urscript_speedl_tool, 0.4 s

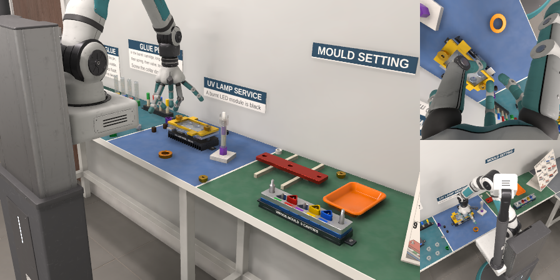R -138 471 1504, 0 100 -1, -65 1 76, 35, tips 0 -25 146, 111 -36 131, 15 21 146, -15 20 146, -112 -36 129. Base. Camera 633, 0 37 93, 100 -1 0

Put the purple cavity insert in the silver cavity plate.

speedl(in_tool([-0.157, 0.241, 0.001, 0.00, -0.02, -0.69]), a=5)
rq_move(199)
set_thumb([0.000, 0.000, 0.000])
set_index([0.000, 0.000, 0.000])
set_middle([0.000, 0.000, 0.000])
set_ring([0.000, 0.000, 0.000])
set_little([0.000, 0.000, 0.000])
set_base([0.000, 0.000, 0.000])
